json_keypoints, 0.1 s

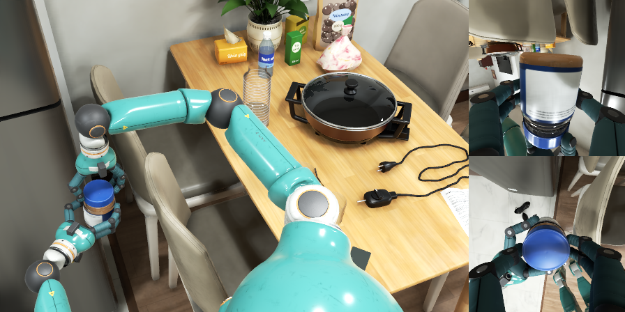R 582 -192 1032, 16 -2 -99, -57 -82 -8, 64, tips 0 -43 145, 12 37 146, -12 39 147. L 587 -191 978, 5 -100 -7, 99 4 14, 69, tips 0 46 145, 12 -40 146, -12 -40 146. Camera -60 474 1955, 29 -67 -68, -92 -39 0
{"right": {"points": [563.3, -189.5, 1150.2, 606.1, -157.2, 1034.9, 558.2, -226.1, 1028.5], "thumb": [0.0, -43.1, 145.2], "index": [11.5, 37.4, 146.5], "middle": [-11.5, 38.8, 146.5]}, "left": {"points": [581.1, -71.7, 985.5, 630.7, -189.7, 983.7, 542.8, -193.0, 971.5], "thumb": [0.0, 46.1, 145.2], "index": [11.5, -39.7, 146.4], "middle": [-11.5, -39.9, 146.3]}}

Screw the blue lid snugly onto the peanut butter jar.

{"right": {"points": [561.9, -188.8, 1148.2, 610.8, -173.9, 1034.3, 550.7, -206.4, 1025.1], "thumb": [0.0, -15.1, 139.4], "index": [11.5, 16.6, 142.5], "middle": [-11.5, 15.7, 142.4]}, "left": {"points": [581.1, -72.4, 987.5, 623.5, -190.6, 984.7, 550.3, -193.5, 974.8], "thumb": [0.0, 17.5, 140.3], "index": [11.5, -16.9, 142.4], "middle": [-11.5, -17.2, 142.4]}}
